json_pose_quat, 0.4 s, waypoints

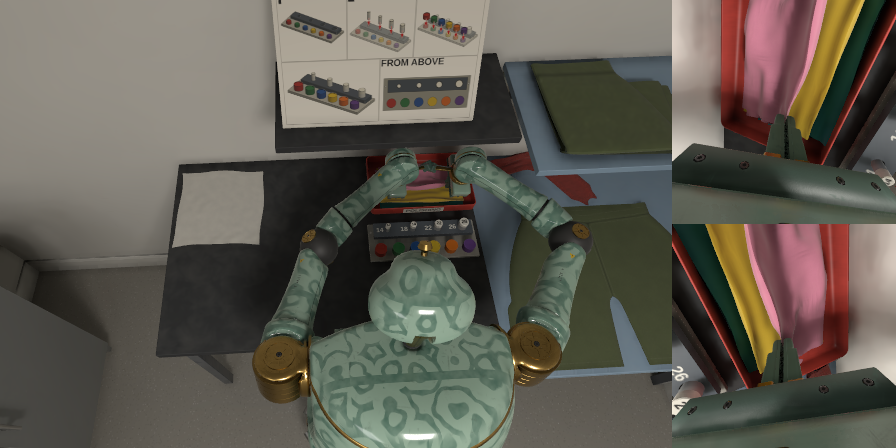R 667 -232 54, 34 -1 -94, 94 0 34, 2. L 670 -60 56, 33 -2 -94, -94 1 -33, 2. Base. Camera -42 150 1197, 46 -3 -89, -6 -100 0
{"right": {"position": [0.667, -0.232, 0.054], "rotation": [0.125, 0.698, 0.695, 0.119], "gripper": 0.002}, "left": {"position": [0.670, -0.060, 0.056], "rotation": [0.115, -0.694, 0.700, -0.125], "gripper": 0.002}, "base": [0.000, 0.000, 0.000]}

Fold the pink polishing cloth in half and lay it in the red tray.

{"right": {"position": [0.650, -0.232, 0.038], "rotation": [0.060, 0.707, 0.703, 0.057], "gripper": 0.000}, "left": {"position": [0.653, -0.060, 0.040], "rotation": [0.053, -0.701, 0.708, -0.058], "gripper": 0.004}}
